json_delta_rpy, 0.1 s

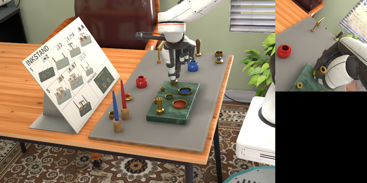R 469 -31 821, 2 0 -100, 19 -98 0, 6, tips 21 52 176, 34 79 178, 8 81 177, -14 58 85, -30 57 76. Camera -6 1199 1513, 40 -77 -50, -91 -41 -8

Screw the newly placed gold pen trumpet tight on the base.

{"arm": {"position": {"x": 0.0, "y": -0.3, "z": 0.3}, "rotation": {"roll": -0.1, "pitch": 0.1, "yaw": -11.2}, "grip": 0.00, "middle": {"middle_x": -0.4, "middle_y": -1.3, "middle_z": -0.9}, "ring": {"ring_x": 0.0, "ring_y": 0.3, "ring_z": -1.2}, "little": {"little_x": -0.2, "little_y": 0.4, "little_z": -0.9}}}
